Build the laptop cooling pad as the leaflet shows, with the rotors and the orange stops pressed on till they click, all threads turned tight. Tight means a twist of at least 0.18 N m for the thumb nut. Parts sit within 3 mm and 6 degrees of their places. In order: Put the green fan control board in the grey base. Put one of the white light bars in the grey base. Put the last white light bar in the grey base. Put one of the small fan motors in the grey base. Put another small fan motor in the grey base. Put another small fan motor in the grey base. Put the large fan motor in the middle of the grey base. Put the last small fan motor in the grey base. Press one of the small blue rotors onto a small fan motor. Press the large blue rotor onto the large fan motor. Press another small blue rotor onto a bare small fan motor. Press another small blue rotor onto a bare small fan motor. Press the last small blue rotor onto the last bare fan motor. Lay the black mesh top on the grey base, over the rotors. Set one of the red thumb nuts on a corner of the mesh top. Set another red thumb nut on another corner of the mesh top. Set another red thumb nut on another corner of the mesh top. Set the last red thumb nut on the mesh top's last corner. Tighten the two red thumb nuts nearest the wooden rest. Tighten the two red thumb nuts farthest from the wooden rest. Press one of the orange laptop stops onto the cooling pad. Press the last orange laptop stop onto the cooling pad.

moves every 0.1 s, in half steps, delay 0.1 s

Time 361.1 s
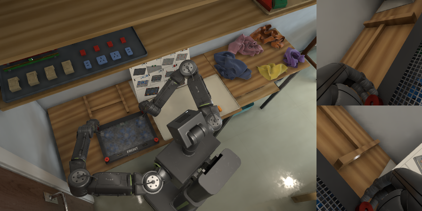C562 R488826414500600499448501585018t512524604i520553605m504555605r492534551l482533546e551745437 L418826383500600498494498400017t514475604i521446605m505445605r492467551l483467546e426757291

R501500497500536500500t501504499i500499500m500496499r500501498e455470469 L503496501503626497500t497496499i499504499m501503499r500499498
R501500497500538500500t501503500r500501499e455470467 L503496501503630497500t497497499i499504499l500499499
R501500497500534500500t501502500i500499500m500496499r500501500l500500501e459474468 L504496501503618497500t497495499i499505499m501504499
R502500499500524500500r500500502l500500502 L504496501501580497500t498492498i498507498m500506498r499499499l500499499
Rt501502500i499500500 Lt499490497l500499499
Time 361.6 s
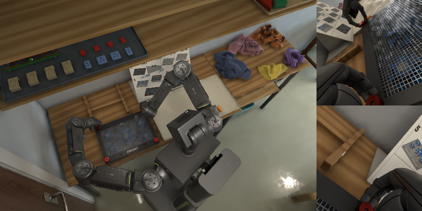C562 R488826414500600500472500596020t512522605i520554605m505556606r492535549l482534544e542738431 L417826383499600500418499442019t513476604i521445606m505444605r492466548l482466544e427767306

Rt502502500m500497499r500500503l500500502 L504496499499514498500t499490497
Rt502501500l500499502 L504496499500504500500t499492498i499505498m500505498r500499499
Rr500500502 Lt499495499i499504499m500503499
Rl500500502 Lt499494499r500499500
Ri500500499r500500501 Lt499493498m500504498
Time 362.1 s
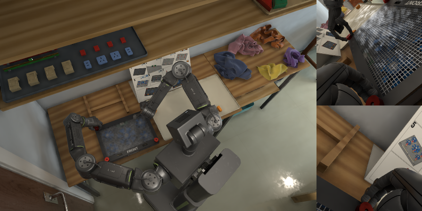C562 R488826414500600500477500597021t512521605i520554606m505556606r492534552l482533547e541737430 L417826383500600500409500458019t513477604i520446605m505445605r491465547l482465543e428768311

hold
Rt501502499i500499499m500496498 Lt499494498m501503499
Rt501507498i500496500m500494498l501500499 L504496501t499493498
Rt501512497i499494499m499492497r500500498l501500498 Lt499492498m500504499
Rt502518495i499491498m499488496 Lt499491498i499505499m500505498
Rt502520494i499491497m499487495r500500498l500500498 Lt500489497
Rt502517495m500489496r499500498l500500498 Lt500491498i499504499m500504498
Rt502514496i499495498m500491497r499500498 Lt500492498
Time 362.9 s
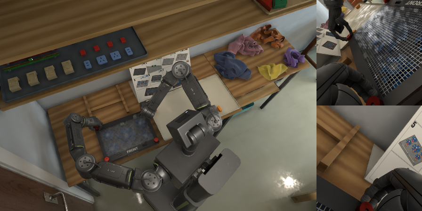C562 R488826414500600500477500597018t512523604i520553605m505555605r492534551l482534546e541737430 L418826383500600500410500457019t512477604i520446605m505445605r491464547l482465543e428768311

Rt502510497i499497499m500493498 Lt500493499i499503499m500503499
R502498499500498500500t501505499i499499500m500497499 L502496499500498500500t500497500i500501500m500501500
R502496499500496500500t499500500i500499500m500500499r501500501l500500501e495490491 L502496499500496500500t500500499i500499500m501500500
R502496499500488500500t500499500i500501500m500501500e500484494 L502494499500488500500t500501500i500499500m500499500
R502494499500478500500t500499500i500501500m500501500 L504492499500478500500t500501500i500498500m500498500
R502492499500452500500t500498500i500502500m500502500 L503492497500448500500t500502500i500498500m500498500
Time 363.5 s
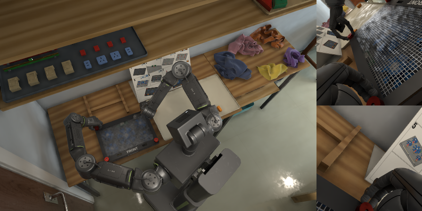C562 R488826414500600500475500597021t512521605i520554605m504556605r492534550l482534546e541736429 L418826383500600500411500455022t512479604i520445606m506444605r491464547l482465543e428768311

R504494499500424500500t500497500i500504500m500504500 L504496499500414500500t500503500i500496500m500496500e487478426
R504498499500402500500t500494500i500508500m500506500r500500502l500500501e589520549 L501498497500388500500t500506500i500493500m500495500r500500501l501502502
R503498497500392500500t501496500r499500503e614554564 L502496499500376500500t500504500r500502505l501502503
R504498501501394502500m501503500r499500504l500500502e622572563 L504496499502378499500m500497500r500501504l500501504
R503498503499400503500r500500502e609568546 L504496501504386501500
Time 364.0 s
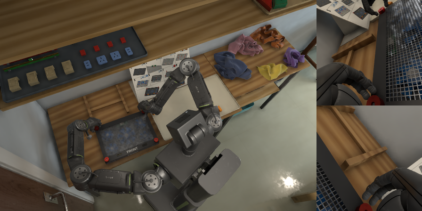C562 R488825413502600500429501570033t512516605i520561605m504562606r492534552l482534547e553737436 L417825383499600498452498412033t512484604i520438606m505438605r492465549l482467545e426762296

R503498503499408504500r500500502e592556532 L506496500504394501500r500500502l500500502e505442485
R503500501499410503500l500500501e572544519 L506496500504400499500e501476491
R503500501499410503500l500500501e551532512 L506496500502400499500r500500502l500500501
R501500502499410503500e532514506 L503498501503396501500r500500502l500500501
R501498502499410503500e513502502 L499496503503394503500l500500501
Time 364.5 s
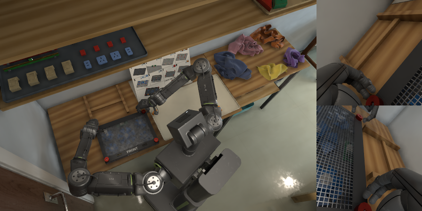C562 R488825413502600500400502507035t513516605i520563605m505563606r492534555l482534549e572748442 L418825383501600498529498404035t512485604i520437606m505437605r492466553l482467548e426753291

R499498503499410503500e506522504 L499496503503392503500l501500501
R499496503499404503500 L498496501501386502500r500500501
R498496501498396501500 L502498499501378502500l500500501e510496594
R501496497496388501500 L503500501498372501500r500501501l500500501e522470617
R501496496497394503500 L502498499499380503500e535446625
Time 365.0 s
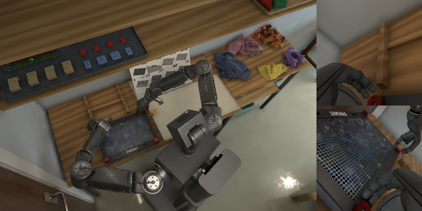C562 R488825414502600502419502442035t513516605i520563605m505563606r492534555l482534549e573754443 L418825383501600500589499455035t512485604i520437606m505437605r492466555l482467549e427754301

R501498496497426503500 L501496497497416503500
R501498496499462503500
L503496497498484501500
hold
hold
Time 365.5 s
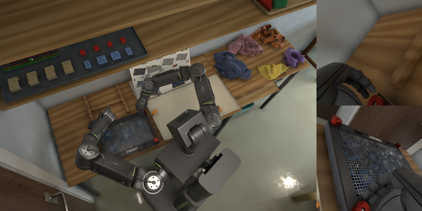C562 R488825414500600500456500410035t513516605i520563605m505563606r492534555l482534549e567761443 L418825383500600500600500508035t512485604i520437606m505437605r492466556l482467550e431747317

hold
hold
L499500498
L499500496
hold
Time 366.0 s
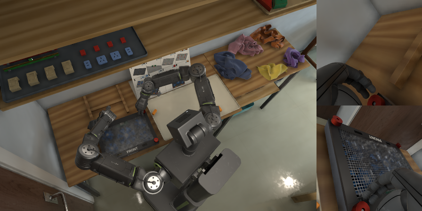C562 R488825414500600500456500410035t513516605i520563605m505563606r492534555l482534549e567761443 L418825383500600500600500509035t512485604i520437606m505437605r492466556l482467550e431747318

L499500498
hold
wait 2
R504502499t500504500i500497500m500496500l501499501 L502502499500502500500t500497500i500505500m500504500e505492509
R506504498499504498500t500505500i500495500m500494500 L501504502500506500500t500495500i500506500m500505500e506490511
R506504500499514498500t500505500m500494500 L500502500501516502500i500506500m500505500e503490501
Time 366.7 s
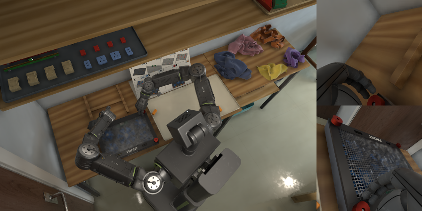C562 R488825414500600500456500410031t513517605i520561605m505561606r492534555l482533550e567761443 L418825383500600500600500508032t512483604i520439606m505439605r492466556l482467550e431747318

R504502499500526500500t500504500i500495500m500495500 L502500499501530502500t500496500i500505500m500505500
R502500499500540500500t500502500i500498500m500499500 L501498496500554500500t500496500m500504500
R501500497500550500500t500509498i499496499m500494498r500500499 L503500497500580500500t500496500e478514431
R499498498500558500500t502522492i498490497m499489495r500500497l500500498 L503500497500596500500t501492498i499506498m500504498r500500499l500500499e471540406
R499498498501560502500t504531487i498485495m499484493 L501498497500604500500t502482494i498512496m499509496r500500498l500500498
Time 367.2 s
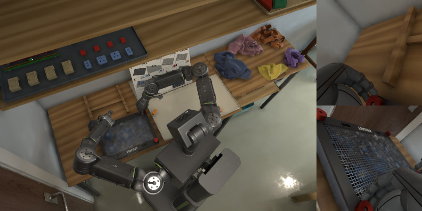C562 R489826414501600500435501424020t512523604i520556605m505555605r492534555l482533550e571760444 L418826383500600500596500473021t512478604i520444606m505444606r492466556l482467550e430746312

R501498497501562502500t504528487m499486493l501500498 L501498497502604499500t502479492i498514495m499511495r500500497l501500498
R501496497499558503500t504528488i498486495m500486494r500500498l501500498e507454495 L501496497502600499500t502482494i498512496m500510496l501500498e491528425
R501496497498540501500t503525490i498488496m500488495r500500498 L501496497503572501500i498513496r500500498l501500498
Rt503521492i498490497m500490496r500500498l500500498 Lt501484495r500500498
R501498497500508500500t503516495i499493498m499493497r500500498l500500498 Lt501486495i498511497m500508497r500500498l500500498
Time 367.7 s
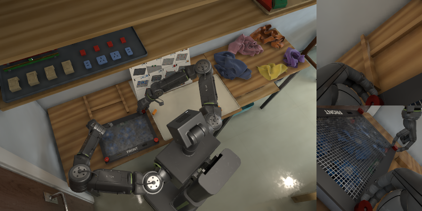C562 R489826414500600500411500455017t512524604i520554605m505554605r492534551l483533546e574752443 L418826383500600500559500419018t513476604i520445605m505446605r492467552l483467547e426752295

Rt503511497i499495499m500495498r500500498 Lt500493498i499507498m500504499r500500498
Rt503508498i499497499m500496499r500500498l500501498 Lt500494499i499506499r500500498l500500498
Rt502506499i499498500m500498500r500501498 Lt500495499m500503499r500499498
Rt502505499 L502498499t499495499i499505499m500502499l500499499
R503498497t503516495i499493498m500493497r500501500l500501501 L502498499500502500500t500489497i499508497m500505498
R502498495500502500500t504529488i498486495m499486494 L504498499t501480493i498513496m500509496r500499500
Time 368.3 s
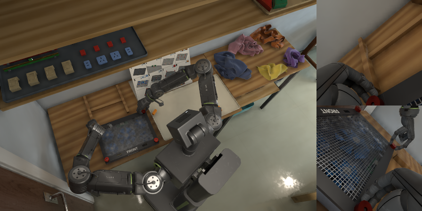C562 R489826414500600500410500456019t512523604i520555605m505554605r492535548l482534544e574751443 L417826383500600500557500418019t513477604i520445606m505445605r492466549l482466544e426753294

R504498492500508500500t506538479i498480492m499481490l500501500 L504498499500508500500t502474490i498515495m500512495r500499499
R502498493500518500500r499501499e503506501 L504498499500518500500t502473489i497516495m500512495l500499499
R502498495500532500500t508538479i497480492m501482491l500500499 L504498499500536500500
R501498496500550500500t508538479l500500499 L503498497499558498500t503475490i497514495r499499499e499510485
R501498496500564500500t508537480i495481492r500501499 L503498497499576498500t503477491i498513495m500512495
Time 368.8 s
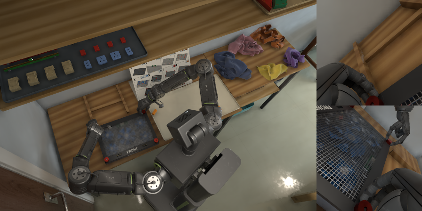C562 R489826413500600500405500468015t511525604i521553605m504552605r491536548l482535544e575751443 L418826383500600500545500411017t511476604i520447606m505446605r492465548l482465543e426753293

R501498496500574500500t508535482i496482493m500484492 L501498497500586500500t503478492m500512495
R499496498499564503500t508532485i497484494m500486493 L502498499503572501500
R499496498499542503500t508529487i498486495m500487494 L502496499504546501500t503477491i497513495
Rt508528488i497487495m499488494 Lt502479492i497511496m500510496
Rt508526490i497488496m499489496 Lt500483495i497509497m500508497r500499499l500500499
